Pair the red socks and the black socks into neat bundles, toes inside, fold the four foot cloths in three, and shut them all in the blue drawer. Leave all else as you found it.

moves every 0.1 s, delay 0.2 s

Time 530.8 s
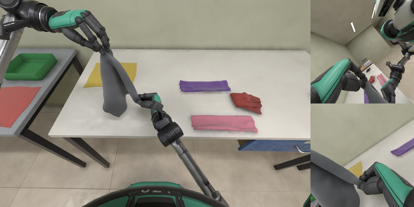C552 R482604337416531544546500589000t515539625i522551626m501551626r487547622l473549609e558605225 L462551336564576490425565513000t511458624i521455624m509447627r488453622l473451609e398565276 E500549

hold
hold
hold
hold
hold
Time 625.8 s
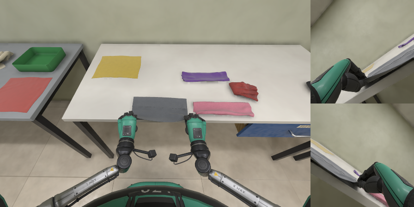C552 R538631330499565576500424565000t517545624i522554627m505548626r487547621l472549610e600591224 L475632332499565576501576435000t514460625i521451625m504451627r488453622l472451610e410597230 E500549

R500489509488500500500 L500489508488500500500
R500489510487500500500 L500489509487500500500
R500490511487500500500 L500490510487500500500e497498515
R500491511487500499500 L500491511487500500500
R500492512486500499500 L500492511486500500500
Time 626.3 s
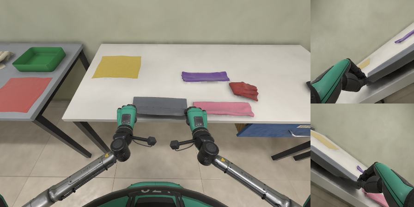C552 R538626334499580560500440580000t517545624i522554627m505548626r487547621l472549610e602590229 L475627335499580560501560420000t515459624i521451625m504451627r488453622l472451610e409596234 E500549

R500493512485500500500i496475488 L500492511486500499500i497523488
R500493512485499500500 L501493512485500499500
R500494513486499500500 L500493513485500500500
R500495514486500500500 L500494513485500500500
R499495514485500500500 L500495514485500500500
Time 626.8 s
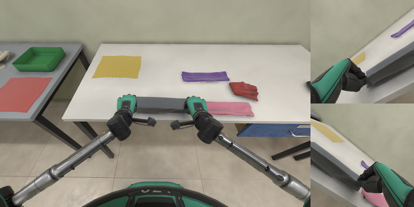C552 R538623340500593538499462593000t518547624i523555627m505546625r487547621l472549610e603588241 L475624341499593537501537407000t515459624i522451625m504451627r488453622l472451610e411595245 E500549

R499495514485500500500 L500495515485500499500
R500497515485500500500 L500497515485500499500
R500499516485500500500 L500498515486500500500e509493527
R500500516486500500500 L501500515486501500500
R500501516486500500500t502534479 L500501516486501500500
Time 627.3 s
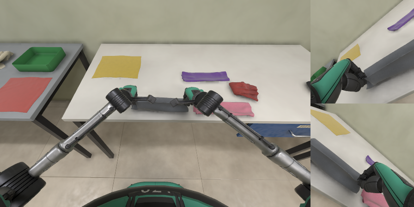C552 R538622347500599512499488599000t518548624i523556627m505542623r487547621l472549610e598588255 L475623348500599512502512401000t515458624i522450626m504451626r488453622l472451610e416593259 E500549

R500502516487500500500 L500502516486500500500
R500503516487500500500 L500502516487500500500
R500504515487500499500 L500503515488500500500
R500505515488500499500 L500504515488500500500
R500506515489500500500 L500505514489500500500
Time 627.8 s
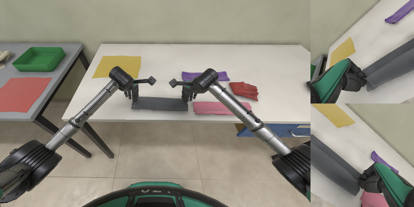C552 R538623354500599487499513599000t518548623i523556627m505542623r487547621l472549610e589586269 L475624355500599487501487401000t515457624i522450626m504451626r488453622l472451610e423589272 E500549

R501506514490501500500 L500506514489500500500
R501507513490501500500 L500508513490500500500
R500510513491500500500i496472487m500495497 L500509512491500500500
R500511512492500500500 L500511511492500500500
R500510511493500499500 L500510511493500500500
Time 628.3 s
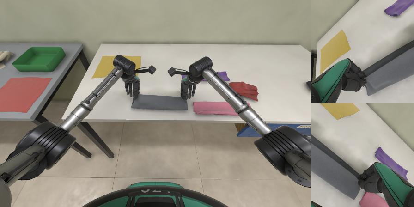C552 R538628361500594466499534594000t518548623i522557627m505542623r487547621l472549610e580582279 L475629362500594466501466406000t516457624i522449626m504451626r488453622l472451610e432583282 E500549

R500509509494500499500 L500509509494500500500
R500508507495500500500 L500507507495499500500
R500505504497500500500 L500505504
L500501501499500500500
hold
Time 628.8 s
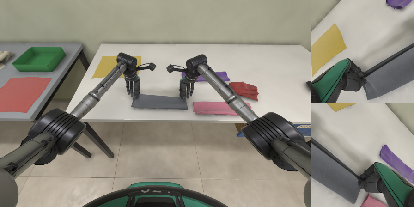C552 R538632364500591457499543590000t518548623i522557627m505542623r487547621l472549610e573578285 L475633365500591458501458409000t516457623i522449626m504451626r488453622l472451610e439578287 E500549

hold
hold
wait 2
Rt502529483i497475489m500498498r500502501l500502500 L500500501t504469483i497521490m501510494r500497500l499498500
R500499501t499507495i498491496m499512502r500509501l498509501 Lt501489494i499504497m500495498r500492500l498490501
Rt497481501i499510498m499528504r500519501l498521501 Lt499515501i501485500m498484500r499474502l499478501
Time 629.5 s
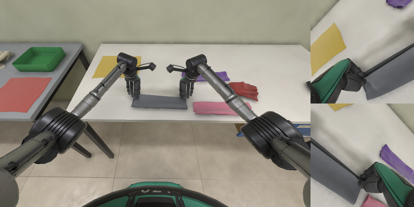C552 R538632364500591458499542591000t518548623i522557627m505542623r487547621l472549610e573579285 L475633365500590457501457410000t516457623i522449626m504451626r488453622l472451610e439578288 E500549

R500500501t497473502i499516498m499530504r500521500l500524500 L499500501t499525501i499479499m499477499r500472501l500477500
R500500501t497466502i499516497m499527502r501514499l502516499 Lt499528502i498479499m499481499r500483499l501486499
Rt499482500i500510499m500511499r500509499 L500499501t500514500i499489499l502493499
R500499501t500494500i500503500m500503500r500506500l501503499 L501499501t500504500i500497500m499496500l501496499
R500500501t500501501i500499501 Lt500499500
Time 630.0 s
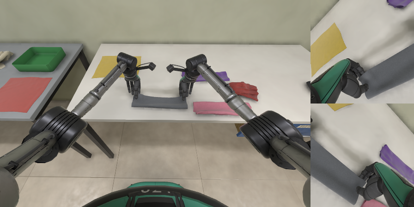C552 R538632365501591458499542591039t515520624i521574625m504574625r488570622l472575610e573578286 L475633366500590457501457410039t515480624i521426625m504427625r487425622l472426610e439577288 E500549

R500500501t500502500 L500500501
R500500501
hold
hold
hold
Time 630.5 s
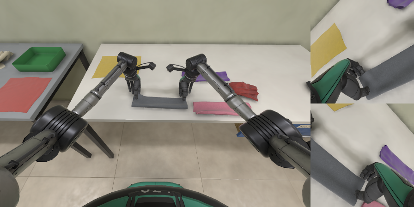C552 R538632366501591458499542591040t515519624i521574626m504575625r488575622l472577609e572578286 L475633367500590457501457410041t515481624i521425625m504425625r487425622l472423609e439577288 E500549

hold
hold
R500499499
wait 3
R500496505502500500500 L500496506502500500500
R500492511504500500500 L500492511504500500500
R499488514507500500500 L500488513507500500500
R499485513509500500500 L500485512510500500500
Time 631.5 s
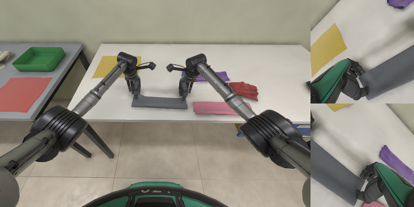C552 R538631367501591459499541591040t515519624i521574626m504575625r488575622l472577609e572577287 L475632368500591459501459409041t515481624i521425625m504425625r487425622l472423609e440576289 E500549

R499483512511500500500 L499483510511500500500
R500482511512500500500 L499482509512500500500
R499482510512500501500e512501496 L498483507512500500500
R499483508511500500500 L498484505511500500500
R499486505509500500500 L498486503509500500500
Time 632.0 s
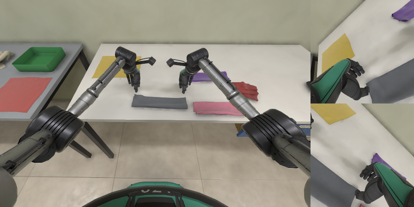C552 R537622375500598479499521598040t515519624i521574626m504575625r488575622l472577609e576577286 L474623375500598479501479402041t515481624i521425625m504425625r487425622l472423609e435578287 E500549

R499488503508500500500 L498488501507500500500
L499494500504500500500
L500497500
R500499500
hold
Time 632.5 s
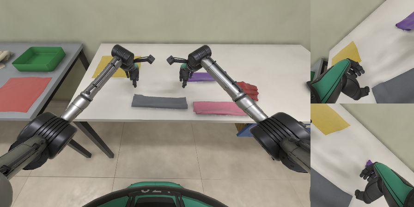C552 R537617377500599490499510599040t515519624i521574626m504575625r488575622l472577609e579578284 L474618376500599489501489401041t515481624i521425625m504425625r487425622l472423609e432580285 E500549

hold
B502506500
B506516500
B512528500
B516538500
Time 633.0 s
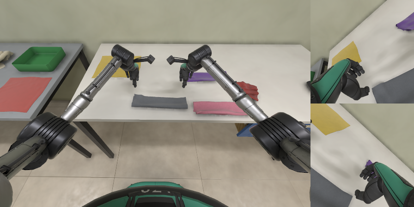C552 R536617377500599490499510599040t515519624i521574626m504575625r488575622l472577609e576578285 L473618376499599489501489401041t515481624i521425625m504425625r487425622l472423609e429580286 E500549

L495502502500500499500 B519548500
B522554501
B524559501
B525561500
B525561500
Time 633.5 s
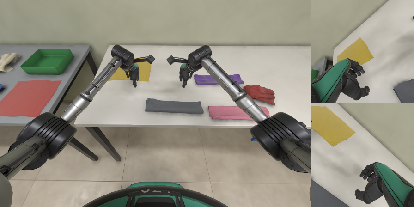C552 R537617377500599489499511599040t515519624i521574626m504575625r488575622l472577609e576578285 L474618376500599490501490401041t515481624i521425625m504425625r487425622l472423609e428580286 E500549

B525559500
B522555500
B519547500
B515538501
B512527501
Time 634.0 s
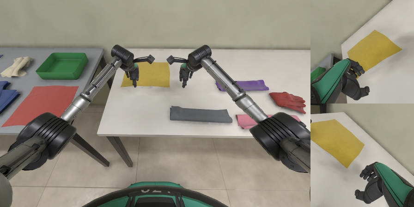C552 R537617377501599489499511599040t515519624i521574626m504575625r488575622l472577609e578578284 L474618376500599489501489401041t515481624i521425625m504425625r487425622l472423609e430580285 E500549

B507516500
hold
hold
hold
hold
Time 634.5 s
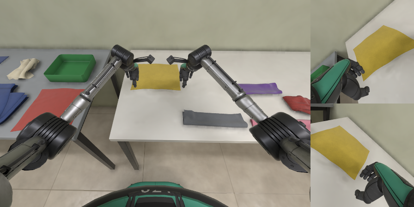C552 R537617377501599489499511599040t515519624i521574626m504575625r488575622l472577609e579578284 L474618376500599489501489401041t515481624i521425625m504425625r487425622l472423609e432580284 E500549

hold
hold
hold
hold
R498503502 L498503503
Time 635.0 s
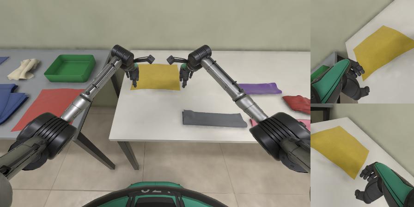C552 R537617377500599489499511599040t515519624i521574626m504575625r488575622l472577609e579578284 L474618376500599489501489401041t515481624i521425625m504425625r487425622l472423609e432580284 E500549

R496508506 L496508507
R493512510 L494512511
R492514512 L492514513
R492515512 L491514514
R493515512 L493514513
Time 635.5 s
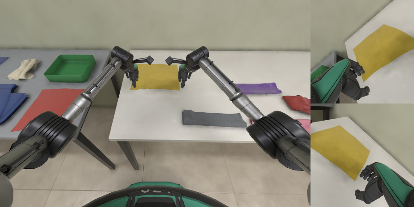C552 R535620380500599489499511599040t515519624i521574626m504575625r488575622l472577609e574577286 L472622380500599489501489401041t515481624i521425625m504425625r487425622l472423609e433579286 E500549

R493513510 L494512511
R495509507 L495509509
R497504504 L497505505
R499502501 L499501501
hold
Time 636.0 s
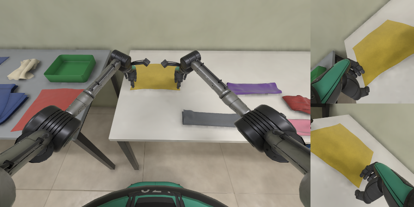C552 R532627385500599489499511599040t515519624i521574626m504575625r488575622l472577609e568576289 L468628385500599489501489401041t515481624i521425625m504425625r487425622l472423609e436576288 E500549

hold
R500502500 L500503500
R501506501 L500506500
R501509501 L501509499
R501511500 L501511499
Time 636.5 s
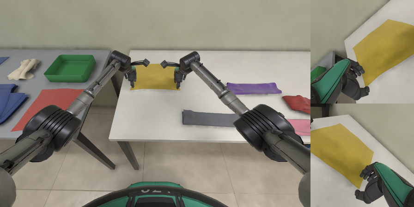C552 R531628385500599489499511599040t515519624i521574626m504575625r488575622l472577609e568576289 L468629386500599489501489401041t515481624i521425625m504425625r487425622l472423609e436577288 E500549

R501511500 L501512499
R501511500 L500511499
R501509501 L500509500
R500507500 L500507500
R500504500 L500504500
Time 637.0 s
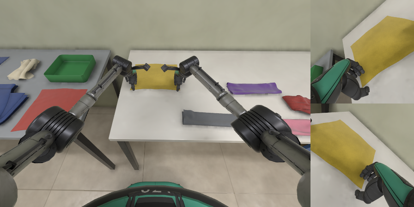C552 R532634386500599489499511599040t515519624i521574626m504575625r488575622l472577609e566577289 L468635385500599489501489401041t515481624i521425625m504425625r487425622l472423609e438577288 E500549

hold
Lm500501500
Ri500501500
hold
L500501500
hold
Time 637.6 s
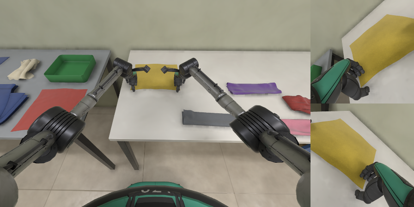C552 R532635386500599490499510599040t515519624i521574625m504574625r488575622l472577609e566577289 L468636386500599490501490401040t515481624i521426625m504426625r487425622l472423609e438578288 E500549

Ri501502500
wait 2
B497502500
Lm501500500 B486507500
B472513500
B460517500
B454520500
Ri500500501 B455520500
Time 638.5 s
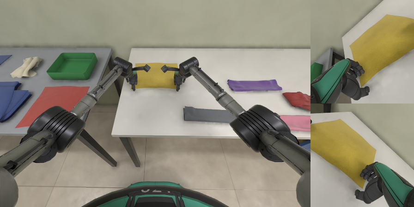C552 R532635386500600490499510599041t515519624i521575625m504575625r488575622l472577609e567577291 L469636386500599490501490401040t515481624i521425625m505426625r487425622l472423609e439577290 E500549

Li500501500m499500500 B462517499
L501502503 B474512499
Ri500499500 B488506500
hold
Ri500499499
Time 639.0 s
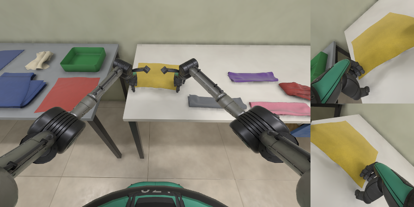C552 R532635386501599490499510599041t515519624i521575626m504575625r488575622l472577609e567577290 L469636386500599490501490401040t515481624i521426625m504426625r487425622l472423609e438578289 E500549

Li500499500
R501501499500500500500 Li500497500
Li500497501
hold
R500502500
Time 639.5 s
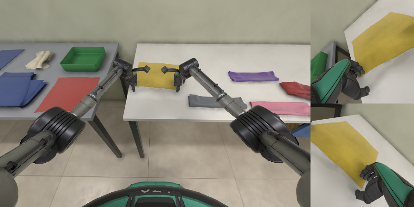C552 R532635386500600490499510600040t515519624i521574625m504574625r488575622l472577609e566577289 L469636386500599490501490401040t515481624i521426625m504426625r487425622l472423609e438578288 E500549

Li500498500
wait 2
R500500500500500500500i499501501 L500497503
L500494506
L501494510
L501496512i500501500
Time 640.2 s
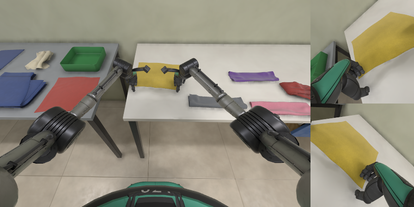C552 R532635386500600490499510600040t515519624i521574625m504574625r488575622l472577609e567577288 L468636386500599490501490401040t515481624i521425625m504426625r487425622l472423609e438577289 E500549

Ri500501500 L501498513
L501499512
Ri501501500 L500499508
hold
hold
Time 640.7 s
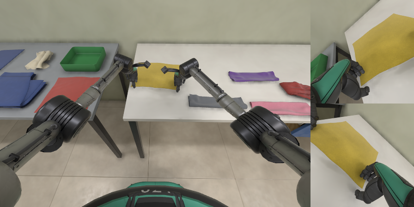C552 R532635386500600490499510600040t515519624i521574625m504574625r488575622l472577609e567577288 L469634392500599489501489401040t515481624i521426625m504426625r487425622l472423609e444570293 E500549

hold
L499503500
Ri500501500 L500505500
L500506501
L500506501
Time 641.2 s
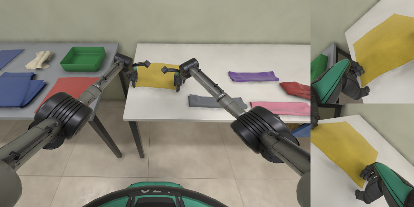C552 R532635386500600490499510600040t515519624i521574625m504574625r488575622l472577609e567577288 L469635392500599489501489401040t515481624i521426625m504426625r487425622l472423609e445570293 E500549

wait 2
Ri500501500
hold
L500502499
R500501499 L500502496
R500502496499500500500 L500502493i501499500m500499501
